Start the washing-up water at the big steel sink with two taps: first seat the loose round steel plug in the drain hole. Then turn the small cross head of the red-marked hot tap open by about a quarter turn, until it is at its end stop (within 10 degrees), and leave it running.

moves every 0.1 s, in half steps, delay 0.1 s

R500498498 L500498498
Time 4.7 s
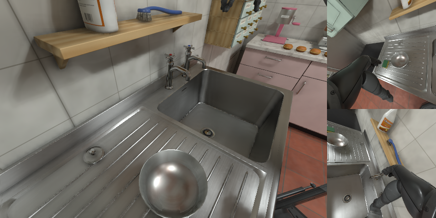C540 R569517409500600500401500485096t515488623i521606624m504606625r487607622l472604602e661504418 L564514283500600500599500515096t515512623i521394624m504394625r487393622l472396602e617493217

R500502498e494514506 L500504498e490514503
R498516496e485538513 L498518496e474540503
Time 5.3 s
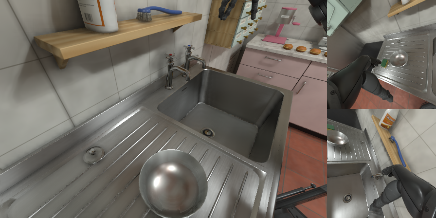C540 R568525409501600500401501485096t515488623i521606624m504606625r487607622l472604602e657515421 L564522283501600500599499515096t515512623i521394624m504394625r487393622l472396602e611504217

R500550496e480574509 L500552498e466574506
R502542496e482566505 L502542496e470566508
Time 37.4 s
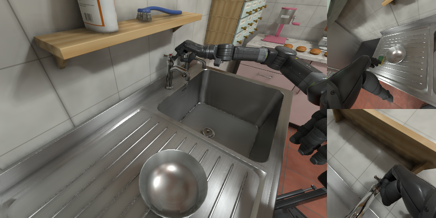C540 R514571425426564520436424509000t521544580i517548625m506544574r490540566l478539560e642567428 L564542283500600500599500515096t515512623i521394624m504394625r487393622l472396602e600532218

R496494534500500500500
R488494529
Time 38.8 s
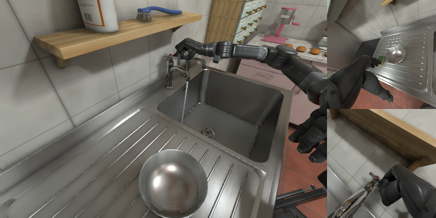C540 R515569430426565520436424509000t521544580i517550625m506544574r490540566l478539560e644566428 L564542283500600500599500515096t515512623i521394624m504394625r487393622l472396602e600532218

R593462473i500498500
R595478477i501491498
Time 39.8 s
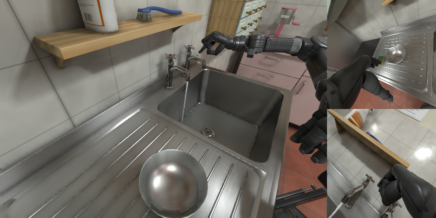C540 R543560422426565520436424509000t521544580i517548625m506544574r490540566l478539560e671555423 L564542283500600500599500515096t515512623i521394624m504394625r487393622l472396602e600532218

hold
hold
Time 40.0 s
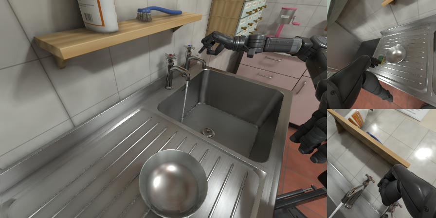C540 R543560422426565520436424509000t521544580i517548625m506544574r490540566l478539560e671555423 L564542283500600500599500515096t515512623i521394624m504394625r487393622l472396602e600532218

Rt499500508i499508502m500500504r500500501
Rt498493527i499527504m499503520r500498513l500498505
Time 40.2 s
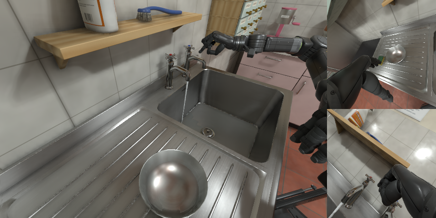C540 R543560422426565520436424509000t521544580i517548625m506544574r490540566l478539560e671555423 L564542283500600500599500515096t515512623i521394624m504394625r487393622l472396602e600532218

Rt496470542i500540503m498523542r499511539l500500526
Rt495447532i504547498m498554543r498547552l497525546
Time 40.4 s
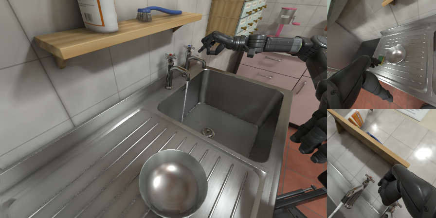C540 R543560422426565520436424509000t520544592i516557627m506543582r490539570l478538561e671555423 L564542283500600500599500515096t515512623i521394624m504394625r487393622l472396602e600532218

Rt496453514i505532496m499551526r498564537l493560537
Rt498475501i504518496m500533507r499545514l494561513
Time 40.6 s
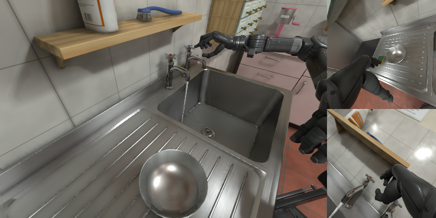C540 R543560422426565520436424509048t517515623i517588628m504568619r489554609l477541591e671555423 L564542283500600500599500515096t515512623i521394624m504394625r487393622l472396602e600532218

Rt499491498m500516500r500523500l499534496
Rr500510498l501512495
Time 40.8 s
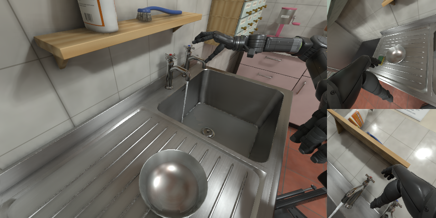C540 R543560422426565520436424509094t515491624i521603625m504598626r488597623l472591609e671555423 L564542283500600500599500515096t515512623i521394624m504394625r487393622l472396602e600532218

Rl500506497
Rr500503499
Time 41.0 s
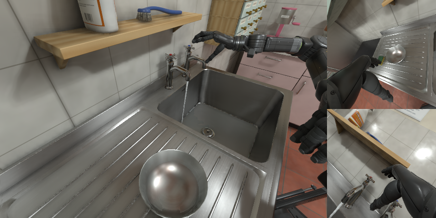C540 R543560422426565520436424509096t515489623i521605625m504605625r488604622l472600605e671555423 L564542283500600500599500515096t515512623i521394624m504394625r487393622l472396602e600532218

hold
hold
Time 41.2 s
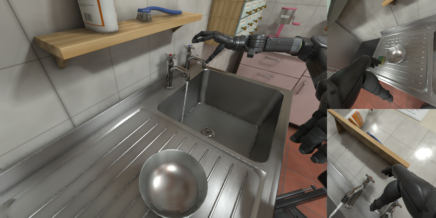C540 R543560422426565520436424509096t515488623i521605625m504606625r488607621l472604603e671555423 L564542283500600500599500515096t515512623i521394624m504394625r487393622l472396602e600532218

hold
hold
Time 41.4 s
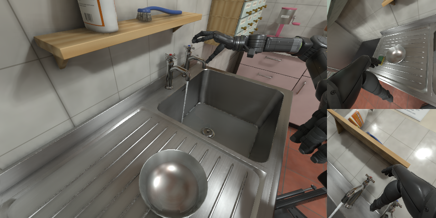C540 R543560422426565520436424509096t515488623i521605625m504606625r488607621l472604602e671555423 L564542283500600500599500515096t515512623i521394624m504394625r487393622l472396602e600532218

hold
hold
